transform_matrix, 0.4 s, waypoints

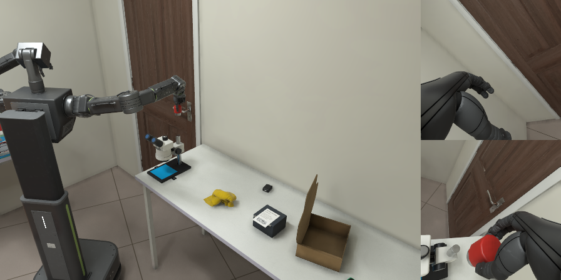R 323 -631 424, 0 0 -100, 99 15 0, 36, tips 11 13 104, 20 62 105, 5 62 105, -9 36 47, -18 35 43. L 503 231 551, 33 -7 -94, -93 16 -34, 64, tips 12 -1 105, 20 -78 105, 5 -78 106, -8 -33 55, -18 -33 49. Base. Camera -1392 -1048 1156, 87 12 -47, 13 -99 0
right matrix: -0.147 0.989 0.003 0.323 0.989 0.147 0.004 -0.631 0.004 0.003 -1.000 0.424; gripper: 0.036; thumb: 0.011 0.013 0.104; index: 0.020 0.062 0.105; middle: 0.005 0.062 0.105; ring: -0.009 0.036 0.047; little: -0.018 0.035 0.043
left matrix: -0.173 -0.927 0.333 0.503 -0.985 0.161 -0.065 0.231 0.007 -0.339 -0.941 0.551; gripper: 0.064; thumb: 0.012 -0.001 0.105; index: 0.020 -0.078 0.105; middle: 0.005 -0.078 0.106; ring: -0.008 -0.033 0.055; little: -0.018 -0.033 0.049
base: 0.000 0.000 0.000

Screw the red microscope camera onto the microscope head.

right matrix: -0.533 0.846 0.003 0.308 0.846 0.533 -0.008 -0.559 -0.009 -0.001 -1.000 0.339; gripper: 0.021; thumb: 0.014 0.039 0.097; index: 0.018 0.048 0.102; middle: 0.004 0.050 0.101; little: -0.018 0.034 0.044
left matrix: -0.173 -0.927 0.334 0.503 -0.985 0.161 -0.065 0.231 0.007 -0.340 -0.940 0.551; index: 0.020 -0.077 0.105; little: -0.017 -0.033 0.049
